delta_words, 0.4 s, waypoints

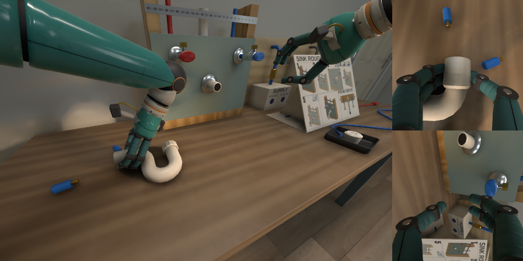R 252 36 411, -33 56 76, -21 -83 52, 38, tips 0 -28 145, 12 27 147, -12 27 146. L -186 238 274, -55 82 -18, -41 -8 91, 37, tips 0 27 145, 12 -28 146, -12 -27 147. Base. Head -14 30. Camera 265, 0 50 87, 100 0 0

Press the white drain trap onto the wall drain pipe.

R right 29 down 19 near 55 tipnear 25 tipright 11 close 1t500501500i500500500m500500500 L right 3 up 16 away 1 tipaway 1 cw 1 tipright 1 close 16t500465484i500528490m500528490 B500500500
